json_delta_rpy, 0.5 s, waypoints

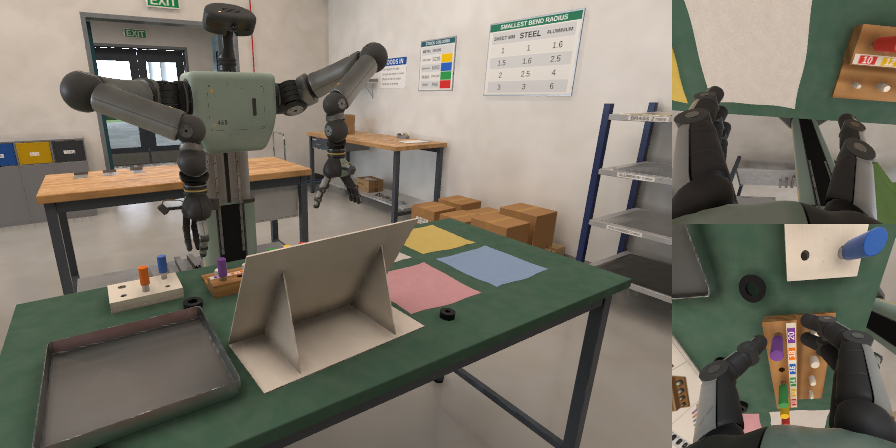R 499 -243 142, -1 -2 -100, -100 -1 1, 39, tips 0 -29 145, 23 27 147, 0 27 147, -23 100 132. L 427 229 195, 0 0 -100, 0 -100 0, 126, tips 0 76 145, 23 -74 147, 0 -74 147, -23 -74 147. Base. Camera 1600 -456 537, -82 48 -30, 50 86 0

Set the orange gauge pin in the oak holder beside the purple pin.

{"right": {"position": {"x": -38.3, "y": -133.7, "z": -16.0}, "rotation": {"roll": 1.3, "pitch": -0.9, "yaw": 0.0}, "grip": 0.30, "thumb": {"thumb_x": 0.0, "thumb_y": 0.1, "thumb_z": -0.1}, "index": {"index_x": 0.0, "index_y": -0.1, "index_z": 0.1}, "middle": {"middle_x": 0.0, "middle_y": -0.4, "middle_z": 0.0}, "ring": {"ring_x": 0.0, "ring_y": 3.0, "ring_z": -3.0}}, "left": {"position": {"x": -0.2, "y": -0.4, "z": 0.4}, "rotation": {"roll": 0.0, "pitch": -0.1, "yaw": 0.0}}, "base": {"forward": 0.0, "left": 0.2, "turn_left": 0.0}}
